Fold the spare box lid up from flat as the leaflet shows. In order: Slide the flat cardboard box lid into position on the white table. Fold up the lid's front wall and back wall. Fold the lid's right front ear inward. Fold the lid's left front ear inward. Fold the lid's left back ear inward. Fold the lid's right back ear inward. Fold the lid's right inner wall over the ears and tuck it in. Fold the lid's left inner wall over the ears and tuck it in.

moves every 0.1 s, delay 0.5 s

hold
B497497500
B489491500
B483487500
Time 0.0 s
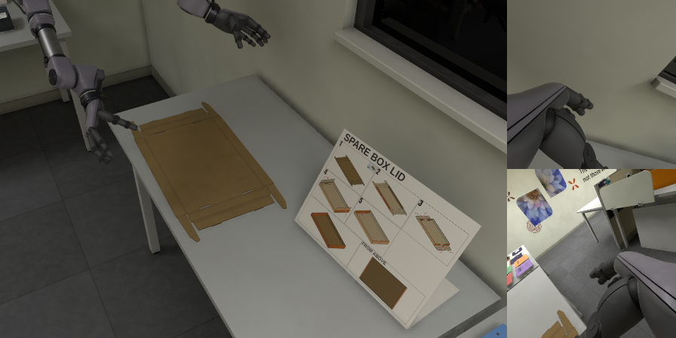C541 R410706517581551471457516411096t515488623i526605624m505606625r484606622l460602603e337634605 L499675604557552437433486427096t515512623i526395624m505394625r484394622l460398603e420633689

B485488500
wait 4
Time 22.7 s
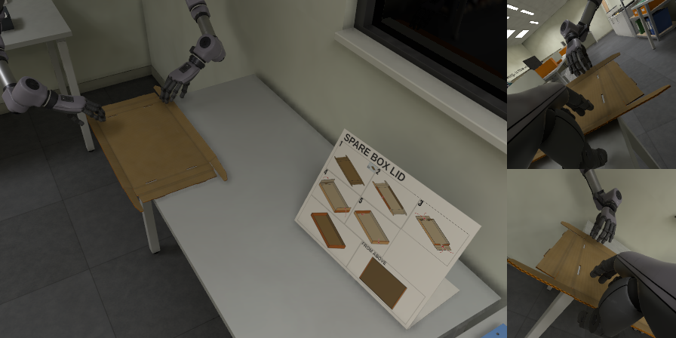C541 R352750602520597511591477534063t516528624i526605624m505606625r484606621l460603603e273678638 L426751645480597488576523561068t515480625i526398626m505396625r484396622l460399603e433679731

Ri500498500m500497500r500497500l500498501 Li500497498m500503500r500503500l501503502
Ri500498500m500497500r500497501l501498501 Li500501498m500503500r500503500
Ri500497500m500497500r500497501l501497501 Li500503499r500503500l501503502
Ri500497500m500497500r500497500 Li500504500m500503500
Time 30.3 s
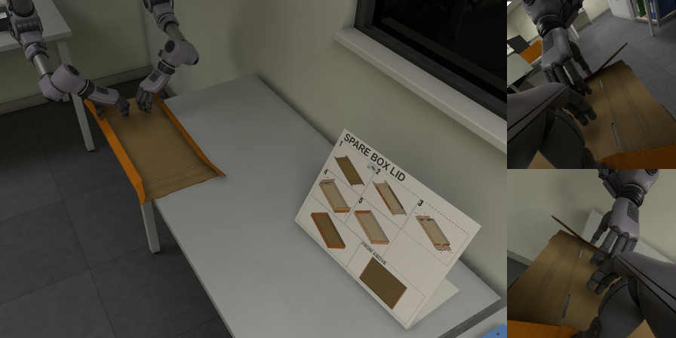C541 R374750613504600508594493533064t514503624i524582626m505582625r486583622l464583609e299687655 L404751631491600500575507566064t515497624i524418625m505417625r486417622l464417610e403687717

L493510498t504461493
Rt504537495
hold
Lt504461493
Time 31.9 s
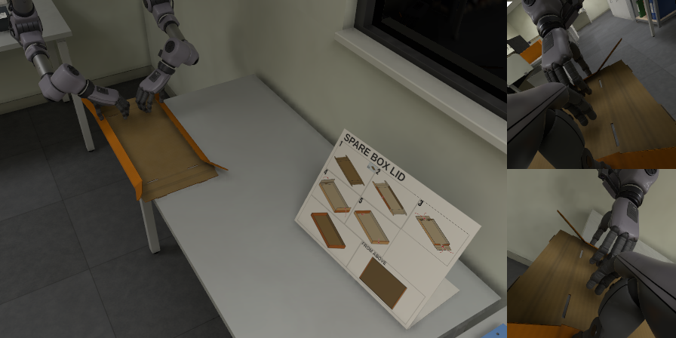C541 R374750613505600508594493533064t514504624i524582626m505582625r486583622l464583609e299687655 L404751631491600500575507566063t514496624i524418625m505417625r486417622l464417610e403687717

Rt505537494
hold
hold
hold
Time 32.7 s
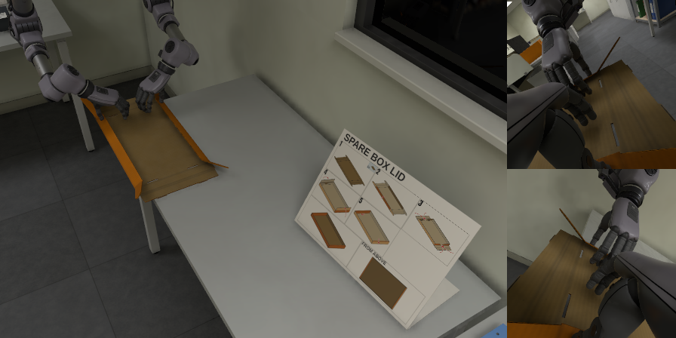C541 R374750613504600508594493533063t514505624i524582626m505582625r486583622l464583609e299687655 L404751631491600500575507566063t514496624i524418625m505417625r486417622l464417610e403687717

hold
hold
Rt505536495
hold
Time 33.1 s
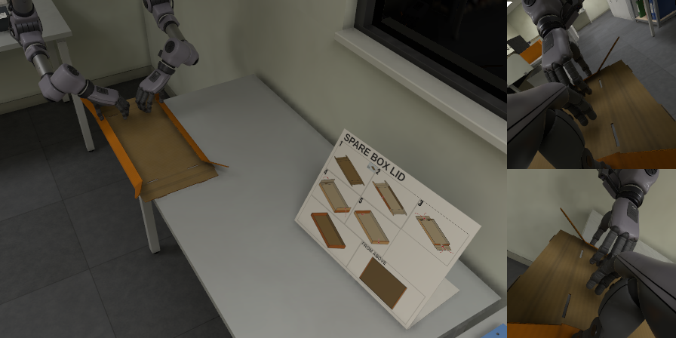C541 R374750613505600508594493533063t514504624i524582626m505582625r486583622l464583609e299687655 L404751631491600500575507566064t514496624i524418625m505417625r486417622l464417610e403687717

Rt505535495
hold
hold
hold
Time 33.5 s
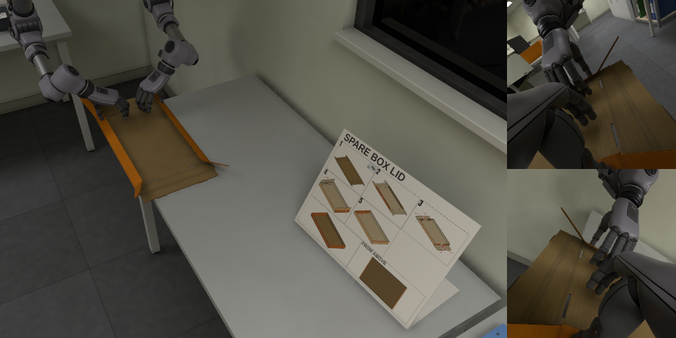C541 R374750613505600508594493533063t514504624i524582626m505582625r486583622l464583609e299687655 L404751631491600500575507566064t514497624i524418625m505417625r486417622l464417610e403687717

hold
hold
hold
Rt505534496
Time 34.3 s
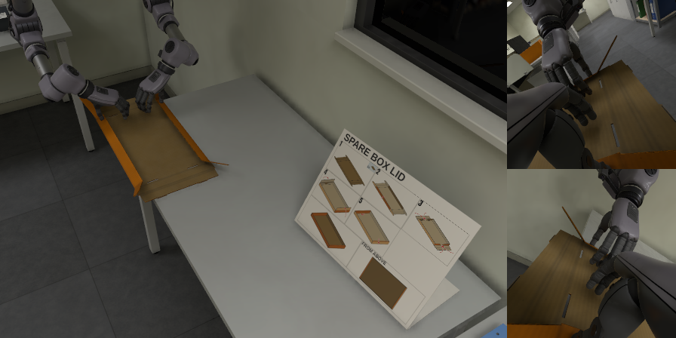C541 R374750613505600508594493533063t514504624i524582626m505582625r486583622l464583609e299687655 L404751631491600500575507566064t514497624i524418625m505417625r486417622l464417610e403687717

hold
hold
hold
hold
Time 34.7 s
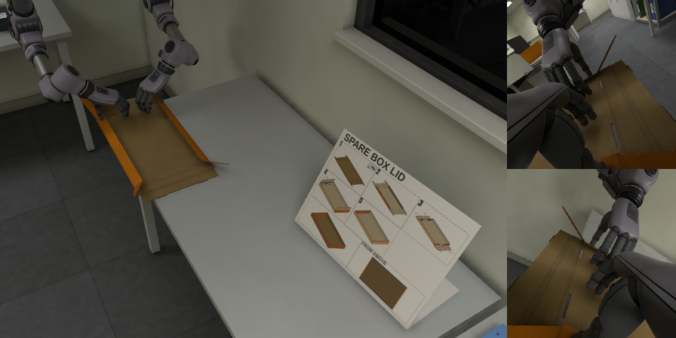C541 R374750613505600508594493533063t514504624i524582626m505582625r486583622l464583609e299687655 L404751631491600500575507566064t514496624i524418625m505417625r486417622l464417610e403687717

hold
hold
hold
hold
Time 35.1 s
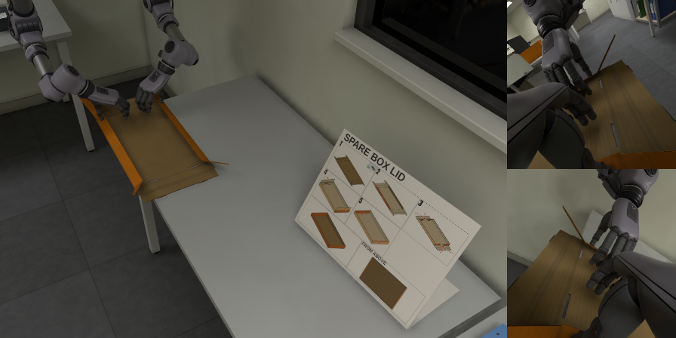C541 R374750613505600508594493533063t514504624i524582626m505582625r486583622l464583609e299687655 L404751631491600500575507566064t514496624i524418625m505417625r486417622l464417610e403687717

hold
Rt505534496
hold
hold
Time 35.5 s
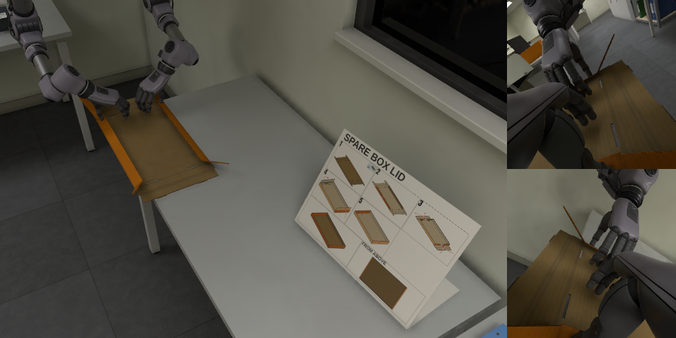C541 R374750613505600508594493533063t514504624i524582626m505582625r486583622l464583609e299687655 L404751631491600500575507566064t514496624i524418625m505417625r486417622l464417610e403687717

Lt505464495
hold
hold
hold
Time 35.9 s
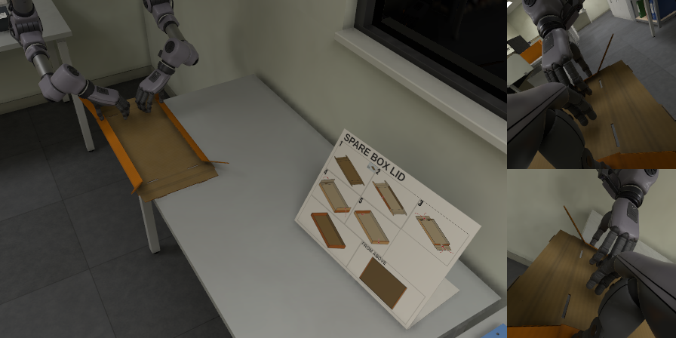C541 R374750613505600508594493533063t514504624i524582626m505582625r486583622l464583609e299687655 L404751631491600500575507566064t514496624i524418625m505417625r486417622l464417610e403687717

Lt504464495
hold
hold
hold
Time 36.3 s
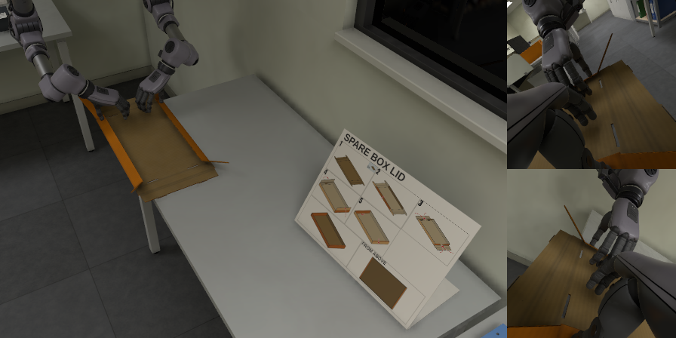C541 R374750613505600508594493533063t514504624i524582626m505582625r486583622l464583609e299687655 L404751631491600500575507566064t514497624i524418625m505417625r486417622l464417610e403687717

hold
R502508503 L494509499497500504500
R499505502501500499500 L498506501500500501500
R497501500499500503500 L502503503502500498500
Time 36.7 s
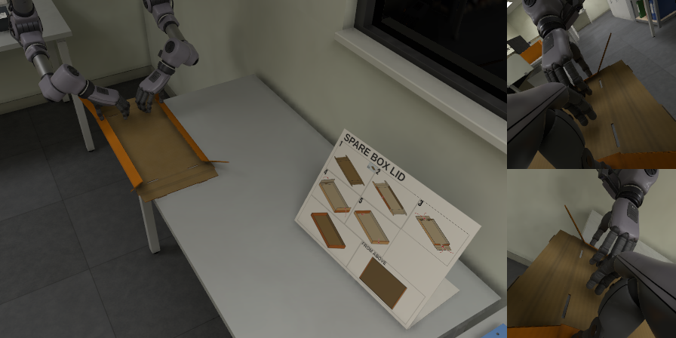C541 R374750613505600509594493533063t514504624i524582626m505582625r486583622l464583609e299687655 L404751631491600500575507566064t514497624i524418625m505417625r486417622l464417610e403687717

R495498498498501504500 L505500503502500497500
R492496497499501502500t504526496 L507497504501500498500t504471496
R488498494500500501500t503518497 L508496505t503478496
R485499492t502511498 L510496507t502485497
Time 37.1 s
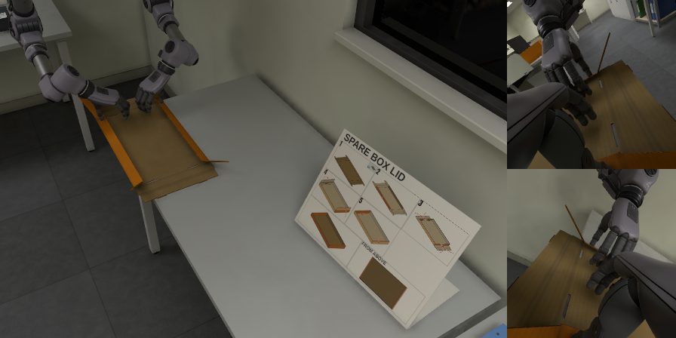C541 R374750613505600509594493533063t514504624i524582626m505582625r486583622l464583609e299687655 L404751631491600500575507566064t514496624i524418625m505417625r486417622l464417610e403687717

R484498491t501504499 L514495509t502493498
R482494491t499497501 L516492510t501499500
R485485492500500499500t498490502 L513484508t500504501
R493478493500501499500t498486503 L510477506t499511502
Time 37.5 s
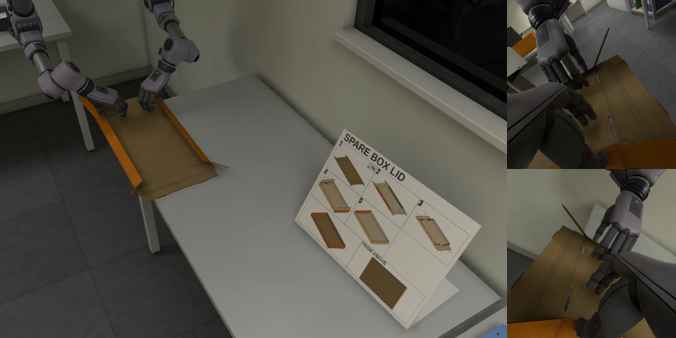C541 R371749612498600505594500533043t516524623i524582626m505582625r486583622l464583609e298687655 L407750633497600505575499566046t516478623i524418625m505417625r486417622l464417610e404687717

R518482484503507497500t498485502 L510482509501503498500t498517502
R542492473505513495500t498487501 L513492515502505496500t498515502
R555497467506516493500 L516498517502506494500t499510501
R556497467506517493500 L515499518502506494500
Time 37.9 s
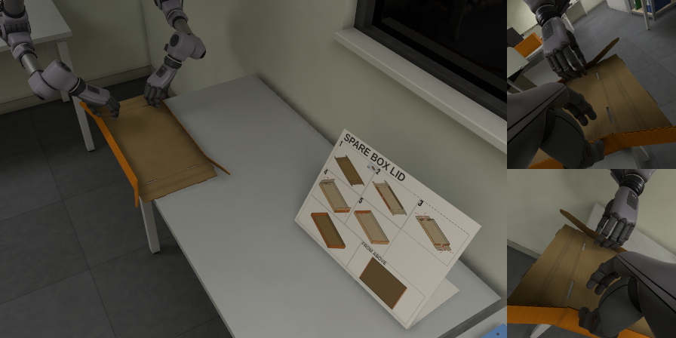C541 R365747608498600506594500533034t518533621i524582626m505582625r486583622l464583609e289686648 L412747636496600504575500566036t517468622i524418625m505417625r486417622l464417610e413686722

R554497467506517493500t500498500 L513499518502506495500t500502500
R553498467505517492500 L513499518502506495500
R553498467504516492500 L514498518502506495500
R548498470503515492500 L512498517502506495500
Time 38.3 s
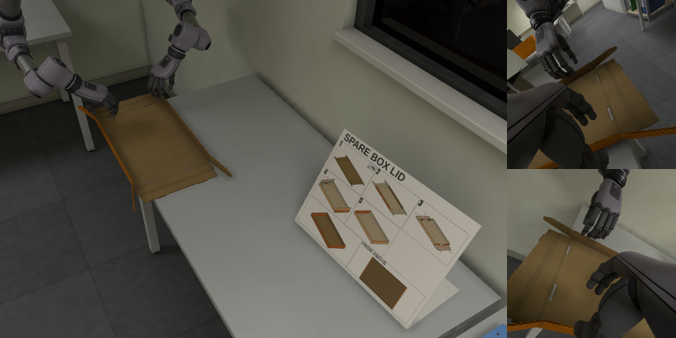C541 R371740602502600509597496524051t515516625i524582626m505582625r486583622l464583609e292689643 L417740640499600505577497563051t516484624i524418625m505417625r486417622l464417610e423683727

R531498481502510494500 L507499510
R511500493 L503501503500501499500
hold
hold
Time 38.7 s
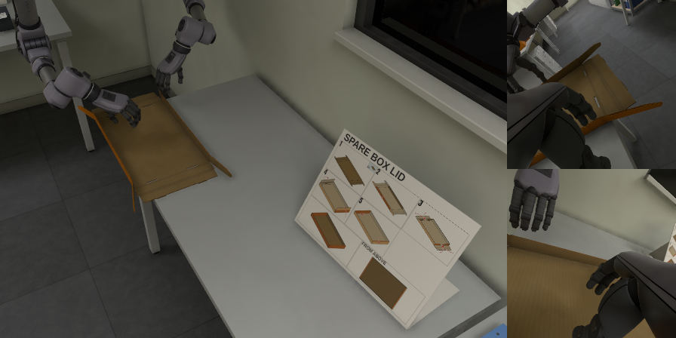C541 R395739588515598516599484500056t515512625i524582626m505582625r486583622l464583609e312697637 L423740648508599507582489556056t515488625i524418625m505417625r486417622l464417610e433678733

L500500500
hold
Lt500501500i500499500m500501500
Lt500506500i501493501m500510497r501506499l500502500
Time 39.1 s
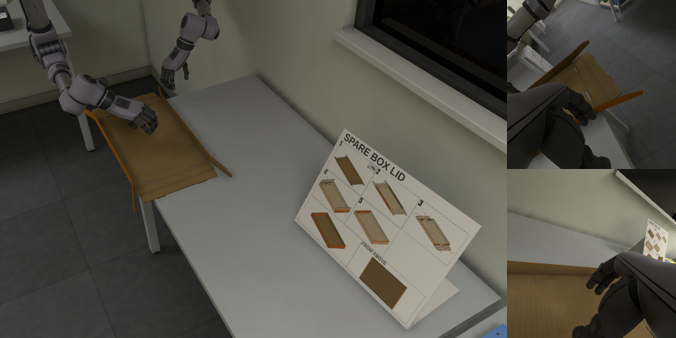C541 R409738580525595517596477485056t515511625i524582626m505582625r486583622l464583609e323699634 L427739652513599508584485552056t515488625i524418625m505417625r486417622l464417610e439674735

Lt500514500i501485501m500529480r502526488l504518498
Lt500520499i502482500m500535461r503538469l508539484
Lt500518498i501486498m500525459r502533455l508541462
Lr501516460l504525456
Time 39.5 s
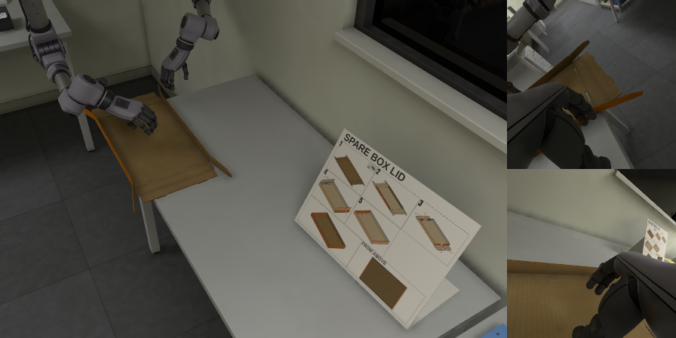C541 R409738580525595516596477485056t515511625i524582626m505582625r486583622l464583609e323699634 L427739653513599508584485552056t515488625i524418625m505417625r486417622l464417610e438674735

Ll501507471
Lm500500494l499499488
Li500499500m500500496r500499497l500499495
Ll500499497
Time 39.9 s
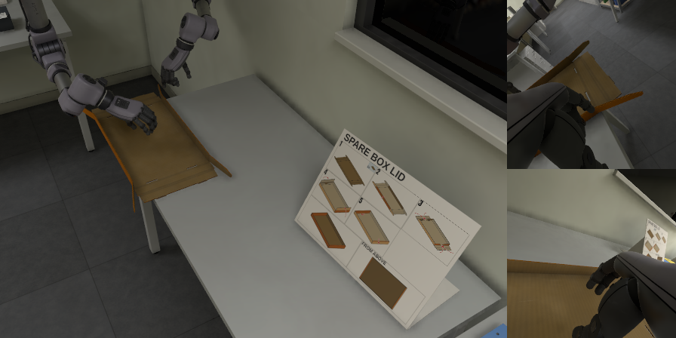C541 R409738580525595516596477485056t515511625i524582626m505582625r486583622l464583609e323699634 L427739653513599508584485552062t515502625i525402626m505447604r488445607l469439606e438674735

hold
hold
Rt500499500i500501500m500499500
Rt500494501i501507501m500490497r501494498l500498500
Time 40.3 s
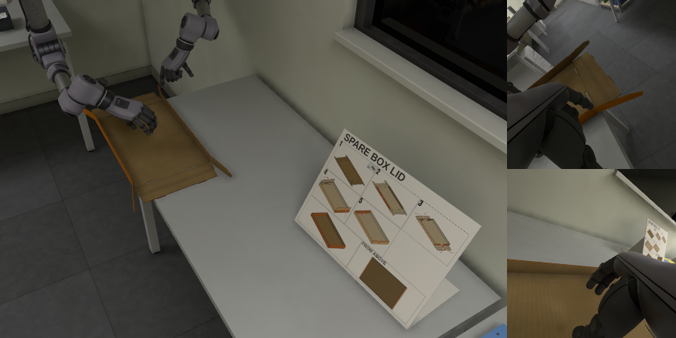C541 R408738580525595516596477485056t515511625i524582626m505582625r486583622l464583609e323699634 L427739653513599508584485552071t515512623i526396624m505456576r489461568l473463562e438674735

Rt500486501i501515501m500470480r502473488l504483499
Rt500481499i502519499m500465461r503462468l508461484
Rt500483497i501514498m500475459r502467455l508458462
Rr500485460l504475456
Rm500497490
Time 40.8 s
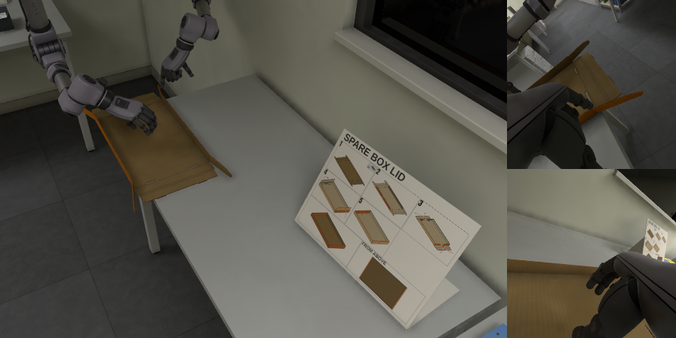C541 R408738580525595516596477485056t515511625i524583626m505582625r486582622l464583609e323699634 L427739653513599508584485552072t515512623i526395625m505457575r489460566l473463560e438674735

Rm500500494l499501488
Rr500500497l500501495
hold
hold
